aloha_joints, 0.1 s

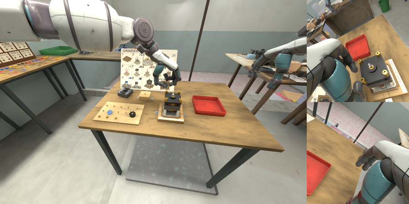R joints -12 105 64 108 83 -70 37, 726 -449 220, -1 0 -100, 100 -5 -1, 90, tips 22 3 153, 34 113 155, 9 113 154. L joints 151 34 -110 97 129 -51 -31, 732 -23 164, -1 1 -100, -14 99 1, 13, tips 24 -34 134, 26 -80 135, 9 -54 93. Torso joints 277. Base. Head 4 38. Camera 264 7 419, 79 6 -61, 7 -100 0
[2.640, 0.589, -1.912, 1.695, 2.244, -0.882, -0.544, 0.11, 0.024, -0.034, 0.134, 0.026, -0.080, 0.135, 0.009, -0.054, 0.093, -0.215, 1.834, 1.116, 1.889, 1.445, -1.229, 0.645, 0.75, 0.022, 0.003, 0.153, 0.034, 0.113, 0.155, 0.009, 0.113, 0.154, 0.277, 0.000, 0.000, 0.000, 0.075, 0.661]

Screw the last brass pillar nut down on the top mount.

[2.773, 0.590, -2.052, 1.815, 2.052, -0.696, -0.079, 0.10, 0.024, -0.035, 0.134, 0.026, -0.079, 0.135, 0.009, -0.054, 0.093, -0.213, 1.832, 1.117, 1.889, 1.445, -1.231, 0.644, 0.76, 0.022, 0.003, 0.153, 0.034, 0.114, 0.155, 0.009, 0.113, 0.154, 0.276, 0.000, 0.000, 0.000, 0.074, 0.661]
